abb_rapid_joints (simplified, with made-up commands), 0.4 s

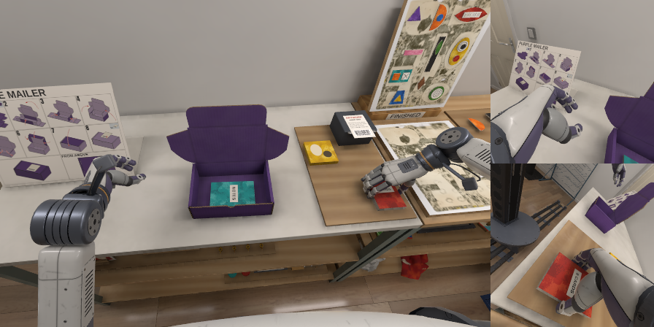R joints 45 66 -65 62 122 -76 -110, 456 -480 872, 0 1 -100, 0 100 1, 85, tips 15 -4 124, 21 96 125, 4 96 125, -13 95 122, -28 105 102. L joints -6 11 1 139 2 -73 63, 488 231 1041, 53 -42 -73, -72 -68 -13, 30, tips 15 -24 124, 24 -69 126, 6 -69 125, -10 -40 67, -21 -39 60. Torso joints 797. Base. Head -6 52. Camera 124 -7 1502, 61 -6 -79, -10 -100 0
T_ROB_R: MoveAbsJ [44.6,66.5,-65.2,61.6,121.8,-75.8,-110.2], v10, fine, tool0;
T_ROB_R: g_MoveTo 85.2;
T_ROB_R: Set_thumb [15.1,-4.1,124.0];
T_ROB_R: Set_index [20.9,96.0,125.2];
T_ROB_R: Set_middle [4.0,96.0,124.5];
T_ROB_R: Set_ring [-12.9,94.8,121.6];
T_ROB_R: Set_little [-28.0,105.3,101.6];
T_ROB_L: MoveAbsJ [-6.4,11.3,1.0,138.6,1.5,-73.3,62.7], v10, fine, tool0;
T_ROB_L: g_MoveTo 30.0;
T_ROB_L: Set_thumb [14.9,-24.0,124.2];
T_ROB_L: Set_index [23.6,-68.8,125.7];
T_ROB_L: Set_middle [6.1,-69.2,124.8];
T_ROB_L: Set_ring [-10.2,-40.3,66.6];
T_ROB_L: Set_little [-21.2,-38.9,59.8];
Set_torso [797.4];
Set_base [0.0,0.0,0.0];
Set_head [-5.7,51.9];

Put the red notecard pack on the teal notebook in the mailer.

T_ROB_R: MoveAbsJ [44.7,66.4,-65.2,61.5,121.6,-75.7,-110.1], v10, fine, tool0;
T_ROB_R: g_MoveTo 64.7;
T_ROB_R: Set_thumb [15.2,19.8,125.5];
T_ROB_R: Set_index [20.8,83.6,126.8];
T_ROB_R: Set_middle [4.0,87.4,125.0];
T_ROB_R: Set_ring [-12.9,91.9,121.6];
T_ROB_R: Set_little [-28.0,104.3,102.6];
T_ROB_L: MoveAbsJ [-6.3,11.3,0.9,138.6,1.4,-73.4,62.7], v10, fine, tool0;
T_ROB_L: Set_thumb [14.9,-23.8,124.4];
T_ROB_L: Set_index [23.6,-68.7,125.8];
T_ROB_L: Set_middle [6.0,-68.5,124.7];
T_ROB_L: Set_ring [-9.5,-40.5,66.4];
T_ROB_L: Set_little [-20.8,-38.8,59.9];
